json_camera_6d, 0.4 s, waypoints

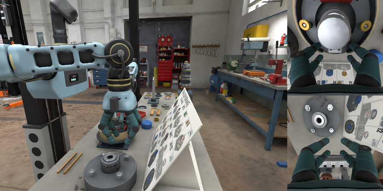R -60 113 427, 1 97 25, 99 3 -16, 27, tips 19 -21 131, 19 22 131, -19 21 131, -19 -21 131. L -74 148 753, 2 97 24, 15 -24 96, 68, tips 19 43 131, 19 -42 131, -19 -41 131, -19 41 131. Base. Camera 1258, -1 -97 -25
{"right": {"position": [-0.060, 0.113, 0.427], "rotation": [0.162, -0.252, 0.954, 0.987, 0.032, -0.159], "gripper": 0.027, "thumb": [0.019, -0.021, 0.131], "index": [0.019, 0.022, 0.131], "middle": [-0.019, 0.021, 0.131], "ring": [-0.019, -0.021, 0.131]}, "left": {"position": [-0.074, 0.148, 0.753], "rotation": [-0.989, -0.017, 0.150, 0.150, -0.239, 0.960], "gripper": 0.068, "thumb": [0.019, 0.043, 0.131], "index": [0.019, -0.042, 0.131], "middle": [-0.019, -0.041, 0.131], "ring": [-0.019, 0.041, 0.131]}, "base": [0.000, 0.000, 0.000]}

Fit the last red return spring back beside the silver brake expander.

{"right": {"position": [-0.087, 0.126, 0.465], "rotation": [0.162, -0.251, 0.955, 0.987, 0.032, -0.159], "gripper": 0.070, "thumb": [0.019, -0.043, 0.131], "index": [0.019, 0.043, 0.131], "middle": [-0.019, 0.043, 0.131], "ring": [-0.019, -0.043, 0.131]}, "left": {"position": [-0.070, 0.102, 0.762], "rotation": [-0.988, -0.031, 0.153, 0.156, -0.245, 0.957], "gripper": 0.068, "thumb": [0.019, 0.043, 0.131], "index": [0.019, -0.041, 0.131], "middle": [-0.019, -0.041, 0.131], "ring": [-0.019, 0.042, 0.131]}, "base": [0.000, 0.001, 0.000]}
